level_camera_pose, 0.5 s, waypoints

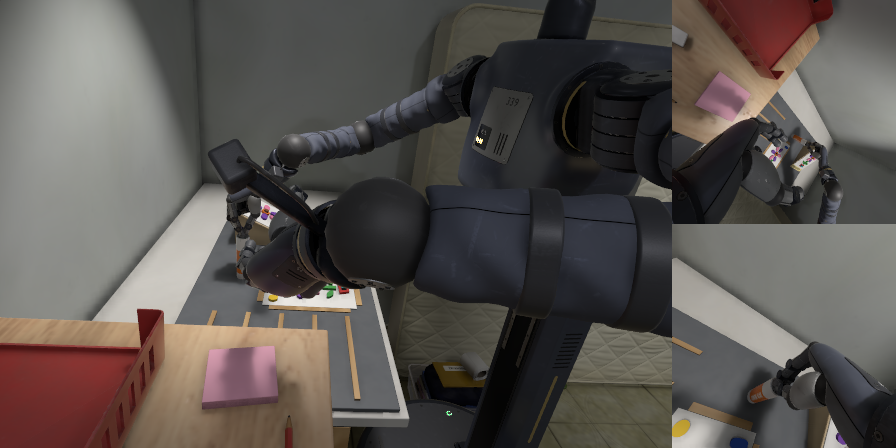R -179 397 826, -1 100 -1, -100 -1 5, 0, tips 15 45 123, 23 50 125, 7 49 124, -10 43 56, -22 42 51. L -54 189 417, -15 -1 99, 49 -87 7, 70, tips 15 -4 125, 24 -89 126, 6 -89 125, -10 -40 66, -21 -39 59. Base. Camera 531, 4 40 92, 100 -9 0
R455599456499600499400499505000t500500500i500500500m500500500r500500500l500500500 L486547354485499599549413507070t500500500i500500500m500500500r500500500l500500500 B500500500

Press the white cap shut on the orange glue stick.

R463586455500600500400500505042t500474502i501526501m499526502r500498508l501497508 Ll500500499
